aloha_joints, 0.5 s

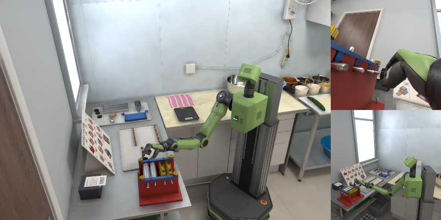R joints 37 1 79 -14 20, 785 -155 957, 90 19 -40, 44 -27 86, 19, tips 14 22 124, 15 68 125, 6 45 63, -10 44 56. Torso joints 557. Base. Camera 1447 895 1973, -54 -69 -49, -78 63 -3
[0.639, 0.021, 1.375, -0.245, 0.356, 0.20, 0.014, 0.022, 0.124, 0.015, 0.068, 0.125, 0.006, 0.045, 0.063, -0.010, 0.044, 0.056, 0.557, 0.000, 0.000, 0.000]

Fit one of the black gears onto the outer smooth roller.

[0.665, 0.005, 1.336, -0.239, 0.360, 0.04, 0.016, 0.034, 0.122, 0.016, 0.059, 0.123, 0.006, 0.045, 0.063, -0.010, 0.044, 0.056, 0.557, 0.000, 0.000, 0.000]
